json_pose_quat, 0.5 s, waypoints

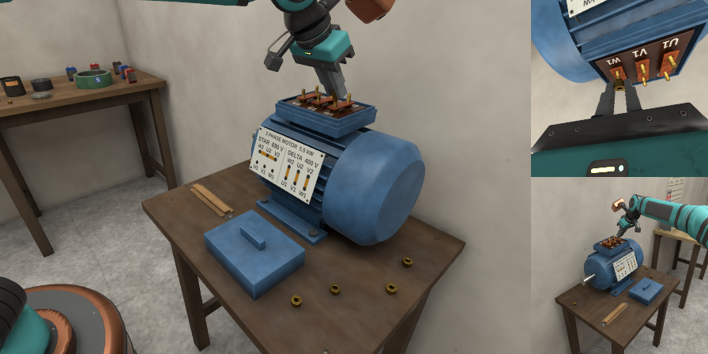R 826 -173 328, 55 6 -84, -11 99 0, 18. Base. Camera 415 -633 489, 41 75 -52, 88 -48 -1
{"arm": {"position": [0.826, -0.173, 0.328], "rotation": [0.287, -0.051, 0.957, 0.014], "gripper": 0.018}, "base": [0.000, 0.000, 0.000]}

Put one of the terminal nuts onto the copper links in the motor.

{"arm": {"position": [0.826, -0.173, 0.315], "rotation": [0.282, -0.050, 0.958, 0.016], "gripper": 0.000}}
